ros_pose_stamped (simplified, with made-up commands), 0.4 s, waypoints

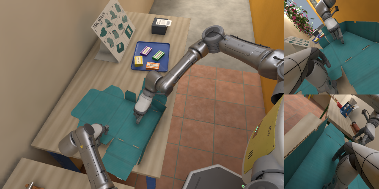R 609 -44 18, 12 0 -99, 4 100 1, 50, tips 11 4 134, 15 93 135, 7 47 78, -11 44 69. L 700 181 51, 1 -11 -99, -9 99 -12, 26, tips 15 -23 122, 17 -82 123, 7 -47 80, -11 -44 72. Base. Camera 283 446 957, 34 -52 -78, -86 -52 -3
right_pose: {position: {x: 0.6095, y: -0.0443, z: 0.0176}, orientation: {x: 0.020, y: 0.998, z: 0.004, w: 0.059}}
right_gripper: {position: 0.0500}
right_thumb: {thumb_x: 0.0110, thumb_y: 0.0039, thumb_z: 0.1337}
right_index: {index_x: 0.0149, index_y: 0.0931, index_z: 0.1349}
right_middle: {middle_x: 0.0068, middle_y: 0.0472, middle_z: 0.0784}
right_ring: {ring_x: -0.0108, ring_y: 0.0436, ring_z: 0.0694}
left_pose: {position: {x: 0.7000, y: 0.1813, z: 0.0513}, orientation: {x: -0.046, y: 0.997, z: -0.058, w: 0.003}}
left_gripper: {position: 0.0258}
left_thumb: {thumb_x: 0.0151, thumb_y: -0.0225, thumb_z: 0.1217}
left_index: {index_x: 0.0167, index_y: -0.0820, index_z: 0.1233}
left_middle: {middle_x: 0.0066, middle_y: -0.0471, middle_z: 0.0804}
left_ring: {ring_x: -0.0108, ring_y: -0.0436, ring_z: 0.0716}
base: {forward: 0.0000, left: 0.0000, turn_left: 0.000}

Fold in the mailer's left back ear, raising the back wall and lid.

right_pose: {position: {x: 0.6085, y: -0.0472, z: -0.0009}, orientation: {x: 0.020, y: 0.998, z: -0.003, w: 0.053}}
right_gripper: {position: 0.0474}
right_thumb: {thumb_x: 0.0109, thumb_y: 0.0073, thumb_z: 0.1342}
right_index: {index_x: 0.0159, index_y: 0.0939, index_z: 0.1353}
right_middle: {middle_x: 0.0069, middle_y: 0.0472, middle_z: 0.0782}
right_ring: {ring_x: -0.0108, ring_y: 0.0436, ring_z: 0.0699}
left_pose: {position: {x: 0.7010, y: 0.1882, z: 0.0140}, orientation: {x: -0.045, y: 0.988, z: -0.147, w: 0.006}}
left_gripper: {position: 0.0279}
left_thumb: {thumb_x: 0.0150, thumb_y: -0.0211, thumb_z: 0.1219}
left_index: {index_x: 0.0167, index_y: -0.0821, index_z: 0.1234}
left_middle: {middle_x: 0.0066, middle_y: -0.0471, middle_z: 0.0801}
left_ring: {ring_x: -0.0109, ring_y: -0.0436, ring_z: 0.0712}
